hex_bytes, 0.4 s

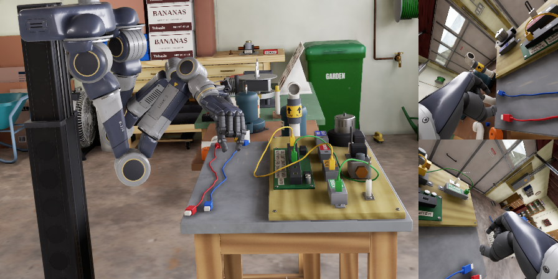R 35 399 1515, 1 96 -28, 71 -21 -67, 17, tips 15 24 124, 15 69 125, 6 43 74, -10 40 66, -21 39 59. L 20 432 2056, 16 95 28, -94 23 -26, 18, tips 15 -24 124, 15 -69 125, 6 -43 74, -10 -40 66, -21 -39 60. Base. Camera 556, -1 24 97, 100 5 0

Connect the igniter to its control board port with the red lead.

5B569199C82564856FD1E80080080080080080080080080080080080080080080075687D92D7E3693AE0D1F800800800800800800800800800800800800800800800800800800
